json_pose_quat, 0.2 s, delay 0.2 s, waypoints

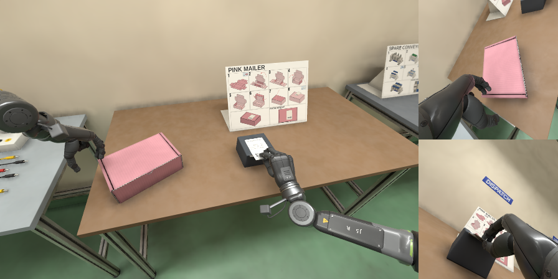R 519 -202 81, 87 19 -46, 45 10 89, 0, tips 15 41 124, 23 53 126, 7 54 125, -10 40 62, -21 39 55. L 434 366 159, -19 9 -98, -90 37 21, 57, tips 15 -11 124, 24 -83 126, 6 -83 126, -10 -41 66, -22 -39 59. Base. Head 0 42. Camera 81 1 575, 73 0 -68, 0 -100 0
{"right": {"position": [0.519, -0.202, 0.081], "rotation": [0.324, 0.537, 0.666, 0.404], "gripper": 0.000, "thumb": [0.015, 0.041, 0.124], "index": [0.023, 0.053, 0.126], "middle": [0.007, 0.054, 0.125], "ring": [-0.010, 0.040, 0.062], "little": [-0.021, 0.039, 0.055]}, "left": {"position": [0.434, 0.366, 0.159], "rotation": [0.052, 0.552, -0.827, -0.091], "gripper": 0.057, "thumb": [0.015, -0.011, 0.124], "index": [0.024, -0.083, 0.126], "middle": [0.006, -0.083, 0.126], "ring": [-0.010, -0.041, 0.066], "little": [-0.022, -0.039, 0.059]}, "base": [0.000, 0.000, 0.000], "head": [-0.001, 0.734]}

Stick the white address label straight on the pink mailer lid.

{"right": {"position": [0.509, -0.202, 0.096], "rotation": [0.326, 0.540, 0.664, 0.401], "thumb": [0.017, 0.056, 0.118], "index": [0.021, 0.043, 0.122], "middle": [0.006, 0.046, 0.121], "ring": [-0.010, 0.040, 0.058], "little": [-0.021, 0.039, 0.053]}, "left": {"position": [0.436, 0.366, 0.159], "rotation": [0.050, 0.552, -0.827, -0.090], "thumb": [0.015, -0.011, 0.125], "middle": [0.006, -0.082, 0.125], "ring": [-0.010, -0.041, 0.065], "little": [-0.021, -0.039, 0.059]}}
